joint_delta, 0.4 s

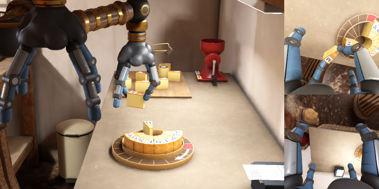R joints 38 106 -84 83 106 -98 -43, 757 -202 312, 0 0 -100, 0 100 0, 195, tips 0 -110 179, 109 0 179, 0 109 179, -109 0 179. L joints -49 86 84 130 -91 -97 108, 517 325 142, 0 0 -100, 99 14 0, 55, tips 0 38 179, 116 0 177, 0 -37 179, -116 0 177. Torso joints 274. Base. Camera 1370 -680 573, -60 73 -31, 77 64 1

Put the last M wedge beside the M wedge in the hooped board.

R499502501498501498500500r500500500 L426505501409510501907485t500491497i500500500m500512495r499500500 T496 B500500500
